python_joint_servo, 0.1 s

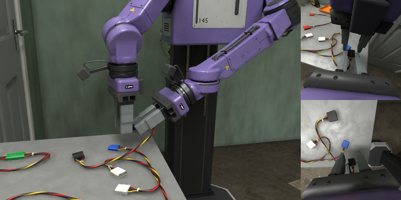R joints 120 -17 -36 106 -128 51 3, 455 -382 852, 0 0 -100, -99 -17 0, 36. L joints 80 -23 55 54 11 -4 91, 449 -344 846, 14 -85 -50, -99 -17 0, 22. Torso joints 757. Camera 1122 -460 1115, -94 20 -28, 21 98 1
right.servo_j([2.099, -0.302, -0.628, 1.857, -2.242, 0.887, 0.058])
right.gripper.move(0.036)
left.servo_j([1.403, -0.401, 0.963, 0.937, 0.191, -0.072, 1.590])
left.gripper.move(0.022)
torso.move(0.757)

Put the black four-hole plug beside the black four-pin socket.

right.servo_j([2.115, -0.291, -0.605, 1.862, -2.256, 0.867, 0.073])
left.gripper.move(0.000)
